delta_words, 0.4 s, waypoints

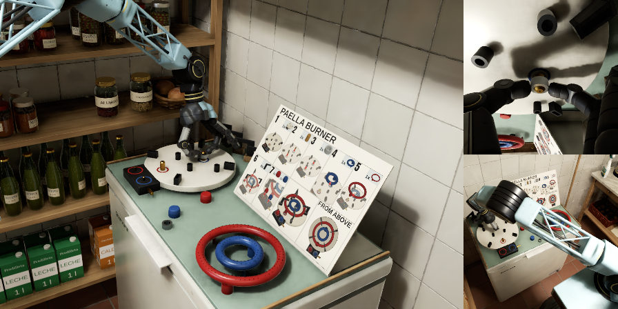R -53 711 1356, 20 95 -22, 83 -5 55, 24, tips 0 -26 158, 30 111 168, 0 21 160, -30 111 167. Base. Camera 1623, 2 46 89, 100 -5 0

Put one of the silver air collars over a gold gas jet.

R down 12 near 1 tipaway 0 close 15t500502499i500506495m500497499r500500500 B500500500
